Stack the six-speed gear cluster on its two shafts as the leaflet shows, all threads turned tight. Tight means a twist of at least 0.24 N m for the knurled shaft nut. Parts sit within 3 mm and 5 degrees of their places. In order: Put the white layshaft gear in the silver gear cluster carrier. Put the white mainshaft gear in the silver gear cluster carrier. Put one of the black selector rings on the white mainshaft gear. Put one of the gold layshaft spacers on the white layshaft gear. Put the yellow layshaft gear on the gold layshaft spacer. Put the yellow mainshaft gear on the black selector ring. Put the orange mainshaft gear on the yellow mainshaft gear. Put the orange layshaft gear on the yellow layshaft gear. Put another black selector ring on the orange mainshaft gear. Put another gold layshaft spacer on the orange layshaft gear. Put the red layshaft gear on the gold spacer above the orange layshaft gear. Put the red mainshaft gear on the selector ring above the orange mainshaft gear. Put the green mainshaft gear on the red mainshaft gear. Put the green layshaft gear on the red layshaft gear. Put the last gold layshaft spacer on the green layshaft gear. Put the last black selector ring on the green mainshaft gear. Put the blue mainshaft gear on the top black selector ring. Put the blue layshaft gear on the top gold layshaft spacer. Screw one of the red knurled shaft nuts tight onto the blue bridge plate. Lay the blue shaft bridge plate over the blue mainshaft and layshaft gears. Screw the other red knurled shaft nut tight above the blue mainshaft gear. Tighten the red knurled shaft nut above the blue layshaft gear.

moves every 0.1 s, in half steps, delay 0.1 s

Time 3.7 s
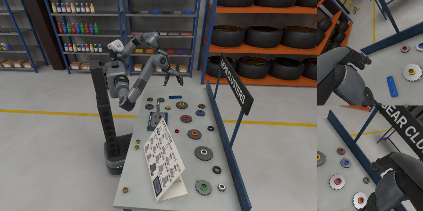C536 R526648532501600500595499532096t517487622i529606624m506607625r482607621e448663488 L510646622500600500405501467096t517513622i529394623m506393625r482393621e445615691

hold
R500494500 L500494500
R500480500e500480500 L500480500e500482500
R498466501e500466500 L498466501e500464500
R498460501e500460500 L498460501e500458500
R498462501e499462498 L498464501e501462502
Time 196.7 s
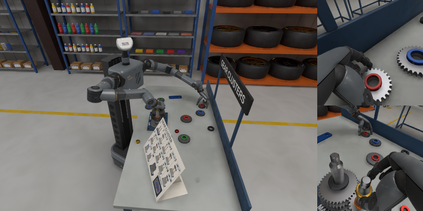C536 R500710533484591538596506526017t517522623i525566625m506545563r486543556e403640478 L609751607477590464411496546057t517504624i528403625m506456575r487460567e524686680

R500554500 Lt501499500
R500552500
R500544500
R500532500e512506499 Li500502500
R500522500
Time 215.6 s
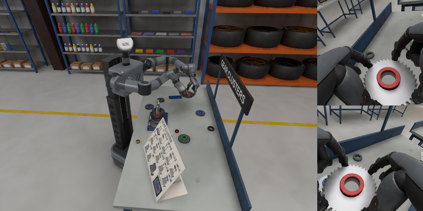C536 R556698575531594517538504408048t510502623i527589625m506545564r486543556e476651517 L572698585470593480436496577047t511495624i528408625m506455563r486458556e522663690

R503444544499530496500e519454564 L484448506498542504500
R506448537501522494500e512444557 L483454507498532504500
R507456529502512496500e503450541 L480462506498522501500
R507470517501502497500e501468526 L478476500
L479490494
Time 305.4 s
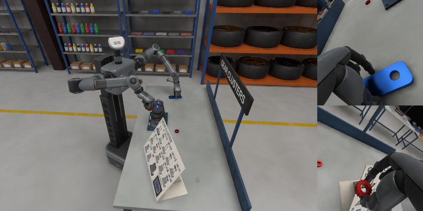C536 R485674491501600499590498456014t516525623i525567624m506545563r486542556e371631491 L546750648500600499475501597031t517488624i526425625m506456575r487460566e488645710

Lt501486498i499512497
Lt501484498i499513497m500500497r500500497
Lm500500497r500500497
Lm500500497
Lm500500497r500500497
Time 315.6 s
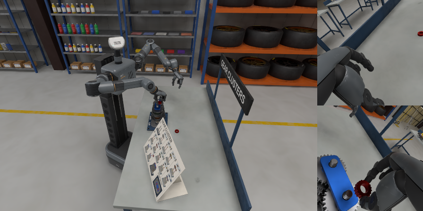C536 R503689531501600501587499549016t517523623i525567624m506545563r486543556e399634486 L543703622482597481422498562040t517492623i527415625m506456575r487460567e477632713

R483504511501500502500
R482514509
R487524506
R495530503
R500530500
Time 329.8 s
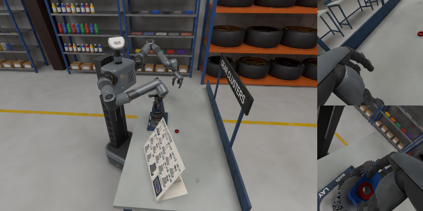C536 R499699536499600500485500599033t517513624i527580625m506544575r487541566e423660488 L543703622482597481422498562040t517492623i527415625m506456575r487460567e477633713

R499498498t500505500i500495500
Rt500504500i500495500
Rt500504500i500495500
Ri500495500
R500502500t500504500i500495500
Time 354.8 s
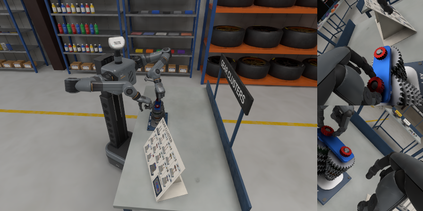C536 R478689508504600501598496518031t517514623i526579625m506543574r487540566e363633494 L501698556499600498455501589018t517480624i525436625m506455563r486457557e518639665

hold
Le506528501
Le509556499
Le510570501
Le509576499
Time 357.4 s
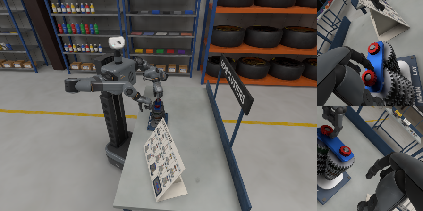C536 R478689507504600502598496518031t517514623i526579625m506543574r487540566e363633494 L496699560498600505455495589037t517489624i527414625m506457572r487460565e511694656

L507498546500500500500i499509500r500500501e428598490
L533500543i499510499m500500501e436576490
R505500504 L557502524i499507499e470534498
L558502497
L542504470i500496501
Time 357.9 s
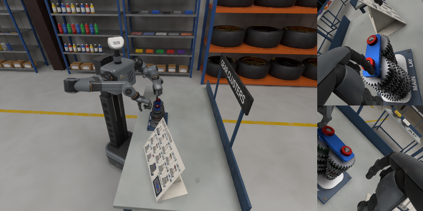C536 R477689508504600501598496518031t517514623i526579625m506543574r487540566e363633494 L497699570498600505456495590030t517488624i526427624m506456575r487460567e499711655

L517502453i500493501
L487500451i501491501
R495500496 L463500459i501490501
R493500497 L445500479i500494500
R492498498 L447498507
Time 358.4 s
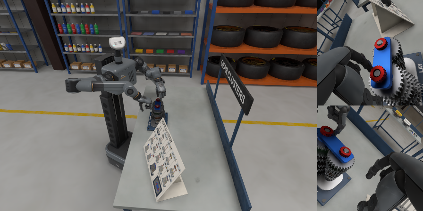C536 R479689508504600501598496518031t517514623i526579625m506543574r487540566e364633494 L501699560498600505454495589034t517487624i527417625m506456575r487460567e501708647

L466498532i500502500
R503498505 L489500548i500503500
L514502546i499505500
R505500504 L539502537i499508500
L561502519i499507500
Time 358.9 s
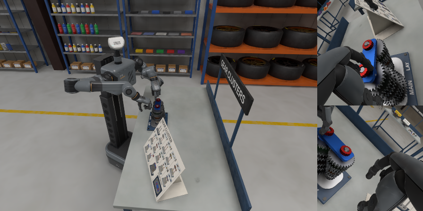C536 R477689507504600502598496517031t517514623i526579625m506543574r487540566e363633494 L492699567498600504458495590036t517487624i527415625m506456575r487460567e499711651

L562504495
L542504470i500494501
L514502450i501493501
R496500493 L483500449i501492500
R492500496 L460500462i501492500
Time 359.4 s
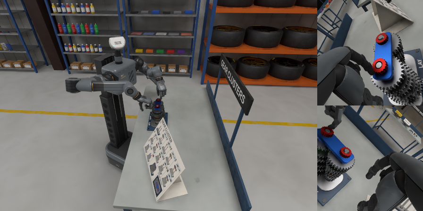C536 R479689508504600501598496518031t517514623i526579625m506543574r487540566e364633494 L504699565498600505455495589030t517487624i526425625m506456575r487460567e501709651

L448500487
L451498513
L470498534i500503500
R505498504 L492500546i499505500
L519502543i499507500
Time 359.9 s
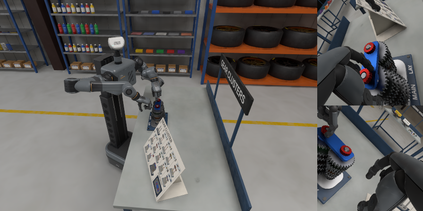C536 R477689507504600502598496518031t517514623i526579625m506543574r487540566e363633494 L493699563499600505455495589036t517487624i527413625m506456575r487460567e500710648

L542500534i499508500
L562502517i499505500
R509502503 L559504492i500498500
L537504466i500495501
R498502494 L509502448i500494501
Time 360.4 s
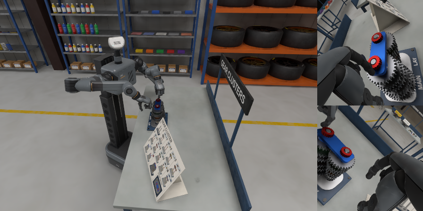C536 R478689508504600501598496518031t517514623i526579625m506543574r487540566e364633494 L501699569498600505456495590030t517487624i526426624m506456575r487460567e499710654

R494500494 L478500452i501492501
R493500497 L458500466i501493500
L448500491
R496498501 L452498515
R499498503 L473498535i499505500
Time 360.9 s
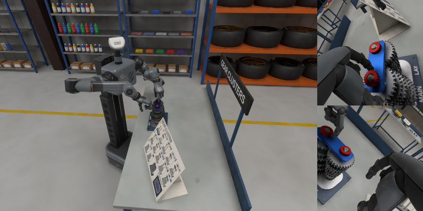C536 R478690507504600502598496518031t517514623i526579625m506543574r487540566e363633494 L497699560498600505455495589036t517487624i527414625m506456575r487460567e501709647

L496500548
R504500502 L522502543i499507500
R505500504 L545502532i499507500
L561502512i500502500
L554502488i500497500
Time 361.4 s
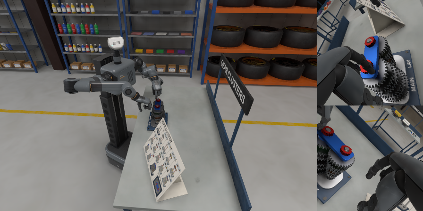C536 R477689507504600502598495517031t517514623i526579625m506543574r487540566e363633494 L495699569499600505457495590031t517487624i526425625m506456575r487460567e498711654

L532502462i500495500
L503500447i500494500
R495500496 L475500454i501492500
R493498497 L455500468i500493500
L448498494
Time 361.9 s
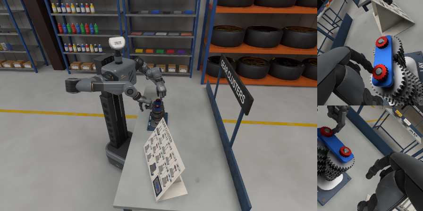C536 R479690508504600501598496518031t517514623i526579625m506543574r487540566e364633494 L502699562498600505454495589034t517487624i527418625m506456575r487460567e501708649

L454498518i500503500
L475500538
R504500502 L501500548i499505501
L525500541i499506501
R505500504 L548500533i499507500
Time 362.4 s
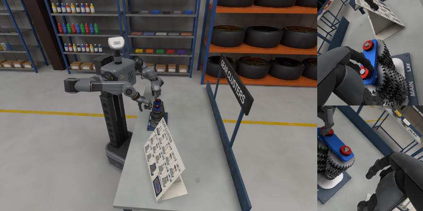C536 R477689507504600502598496518031t517514623i526579625m506543574r487540566e363633494 L492699566498600505457495590036t517487624i527415625m506456575r487460567e499711650

L560502511i500501500
L554502483i500497500
L528502460i500495501
R496502493 L503500450i500495500
L502500460i500495500
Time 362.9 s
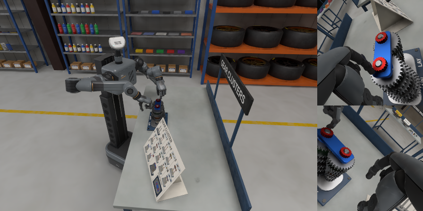C536 R479689508504600501598496518031t517514623i526579625m506543574r487540566e364633494 L504699566498600505455495589031t517487624i526424625m506456575r487460567e500709652

R494500499 L507500471i500496500
L493500476493500497500i500499500
L475502476489500498500
R501500502 L478502486492500498500i500501500
hold
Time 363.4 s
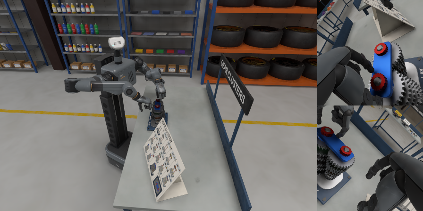C536 R478689508504600501598496518031t517514623i526579625m506543574r487540566e363633494 L502699557499600501455498589033t517487624i527419625m506456575r487460567e501708647

L498500501
hold
hold
L500500500
L497500507503500501500
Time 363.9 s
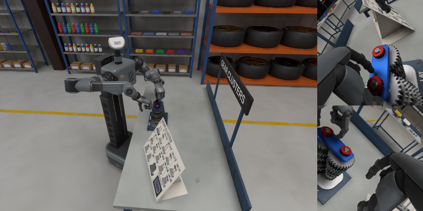C536 R478689508504600501598496518031t517514623i526579625m506543574r487540566e363633494 L501699556500600500455500589033t517487624i527420625m506456575r487460567e500709647

L495500518508500502500
L487500523509508503500
L473498520504524502500
L472498523500532500500
L484500537500536500500i499506500
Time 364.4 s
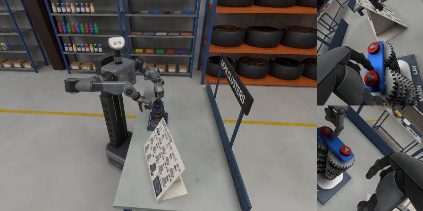C536 R478690507504600502598496518031t517514623i526579625m506543574r487540566e363633494 L497699560499600505462495593036t517487624i527415625m506456575r487460567e500709648

L504500545502532499500i499508500
L527500544500526500500i499511500
L534500540500516500500i499511499
R508500502 L530500538502504499500i499512499e489506524
L501502516i499504499
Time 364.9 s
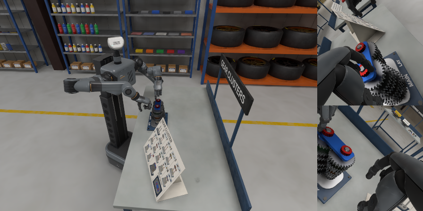C536 R476689507504600502598495517031t517514623i526579625m506543574r487540566e363633494 L497699570500600505490495599033t517487624i526421625m506456575r487460567e498711657

L466502482i500497500
R493500497 L460498450i500495501
L480498434
L513502436496500501500
R503500501 L546504450491500501500
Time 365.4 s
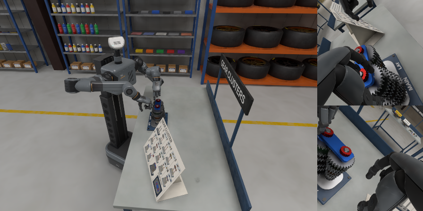C536 R477689507504600501598496518031t517514623i526579625m506543574r487540566e364633494 L493699563500600506489494599033t517487624i527420625m506456575r487460567e500710651

L549504472491480501500
R502498503 L526502495494444499500
L502500503497420499500
L495500503499412498500
L497500502501418497500
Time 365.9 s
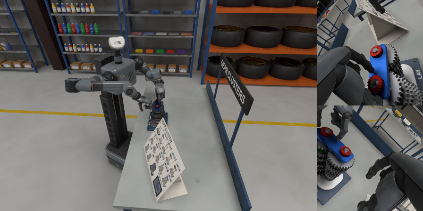C536 R478689508504600501598496518031t517514623i526579625m506543574r487540566e364633494 L501700556499600500455499590033t517487624i527420625m506456575r487460567e500709647

L498500501502432499500e530464473
L498500501500440500500e586394503
L499500503500438500500e608330507
L499500506501432502500e588304492
L501498504501436502500e549324472
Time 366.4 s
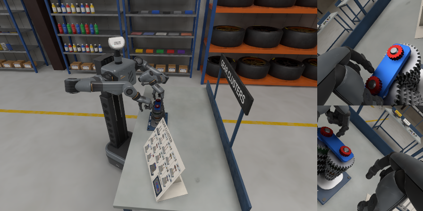C536 R478689508504600501598496518031t517514623i526579625m506543574r487540566e364633494 L500700556500600500409500543033t517487624i527420625m506456575r487460567e514689642

L501496502500460500500e518402481
L500496500
hold
hold
hold
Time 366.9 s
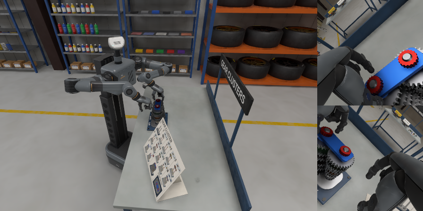C536 R478689507504600502598496518031t517514623i526579625m506543574r487540566e364633494 L500700557500600500401500513033t517487624i527420625m506456575r487460567e520665639

hold
hold
L497500499
hold
hold
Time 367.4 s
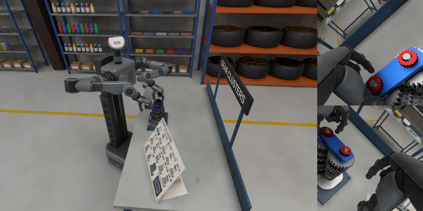C536 R478689507504600502598496518031t517514623i526579625m506543574r487540566e364633494 L500700557500600500401500513033t517487624i527420625m506456575r487460567e520665639

hold
Lt500499500i500501500
L500500500499498498500t500494500i499505500e501488497
L500500500499498496500e503482501
L500498500498500494500i499506500e503478501
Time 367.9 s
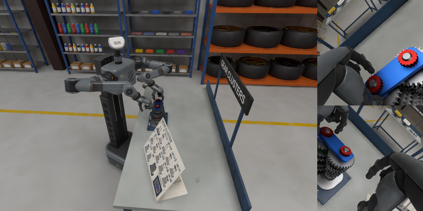C536 R478689507504600502598496518031t517514623i526579625m506543574r487540566e364633494 L500700557501600500401501512029t517484624i526423625m506456575r487460567e520664638

L500498500497500492500t500496500i499506500e503476501
L500500500t500496500i499506500e502480499
Lt500496500i499506500e501482502
Lt500496500i499507500e501480502
Lt501500500i500502500
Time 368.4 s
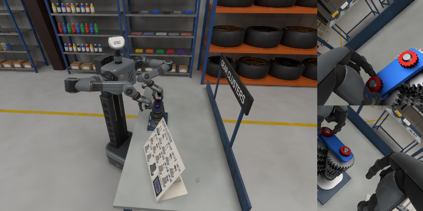C536 R478689507504600501598496518031t517514623i526579625m506543574r487540566e364632494 L500700557505600498401505512020t516479624i525431626m506456575r487460567e521659638

L500502500t501486497i499514496m500500498r500500499e503482501
Lt503472492i498527489m500500497r500500497e501476502
Lt504462486i497535482
L500500500500504500500t505464486i497534483m500500497r500500497
L501500502500516500500t506463486i497536483m500500497r500500497e504482521
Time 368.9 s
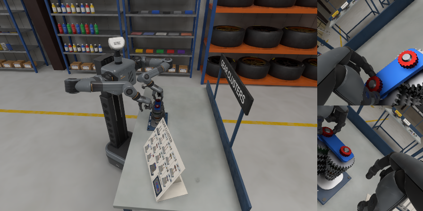C536 R478689507504600502598496518031t517514623i526579625m506543574r487540566e364633494 L500700556505600498401505513016t515477623i525434625m506456572r487460564e521654638

L502500503500530500500i497535483m500500497r500500497
L502500503500538500500m500500497r500500497
L501500502500540500500
L501502502500540500500m500500497r500499497
L501502502499538498500
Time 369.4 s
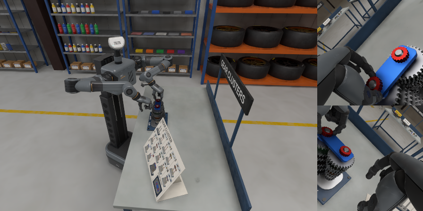C536 R478689507504600502598496518031t517514623i526579625m506543574r487540566e364633494 L500700556503600497409504540017t520478624i525434625m506456568r487460560e522651646

L502502503499526498500t500461485m500500497r500499498e501508533
R499500503
Li497534483m500499498r500499499
hold
Lt499470491i498527489
L504500507t499489498i499510497m500501500
Lt500501500i500499500m500501501r500501501
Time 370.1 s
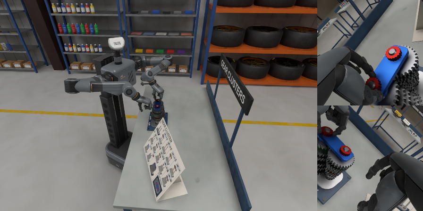C536 R478689507504600502598496518031t517514623i526579625m506543574r487540566e363633494 L500700556502600496415504552017t521478624i525434625m506455564r487458557e522652652

Lt500501500i500499500
Lt499502500i500498500
Lt499502500i500499500
Lt498504499i500496499m500500502r500500501
Lt497505499i501492499m500501505r500501505
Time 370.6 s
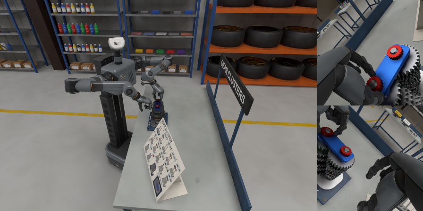C536 R478689508504600501598496518031t517514623i526579625m506543574r487540566e363633494 L500700557503600496415505553022t521481624i526431625m506456565r487459558e522652653

Lt497503500i501493500m500500506r500501506
Lt497500500i500497500m500500506r500501506
Lt498498500m500500505r500500504
Li500501500m500500504
Lt500498500
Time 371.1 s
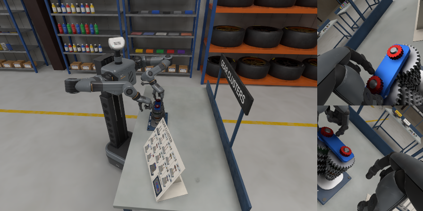C536 R478689508504600501598496518031t517514623i526579625m506543574r487540566e363633494 L500700557503600496415505553028t517484624i526424625m506456572r487460565e522652653

L500498500t500498500r500500501
L500498500500502500500
L502500499500516500500t500498500
L502500499500530500500
L501500502500536500500
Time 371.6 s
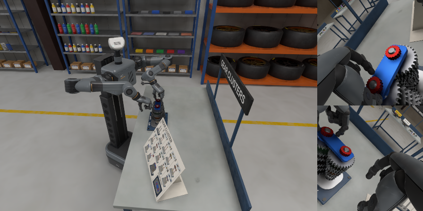C536 R478689507504600502598496518031t517514623i526579625m506543574r487540566e363633494 L500700556503600496420505560026t517483624i526425625m506456575r487460567e521652654

L501502502500536500500
L503502501500536500500
L502502499498534501500t499500500
L502502499498520501500
hold
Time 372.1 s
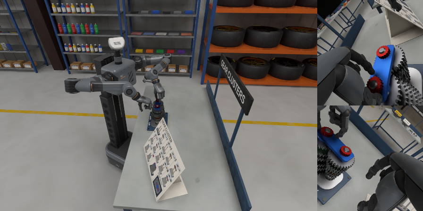C536 R478689508504600502598496518031t517514623i526579625m506543574r487540566e363633494 L500700556501600495444505582025t518482624i526425625m506456575r487460567e520652664

L501502502499502498500
Lt498501500
hold
Lt499498500i500502500
L503504501501498502500t500495500i500504500
Li500504500
